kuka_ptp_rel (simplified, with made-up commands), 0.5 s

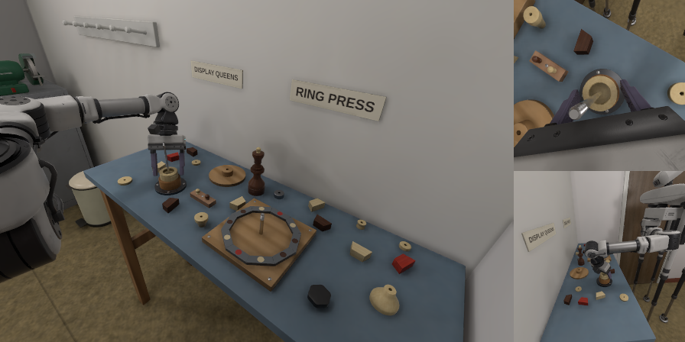R joints -67 95 97 83 63 102 129, 683 192 59, -39 -26 -89, -56 83 0, 74. Torso joints 643. Base. Camera 189 -365 498, 77 36 -52, 45 -89 5

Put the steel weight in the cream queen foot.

PTP_REL {A1 -1.25, A2 2.63, A3 -3.04, A4 1.82, A5 -4.33, A6 0.07, A7 -7.98}
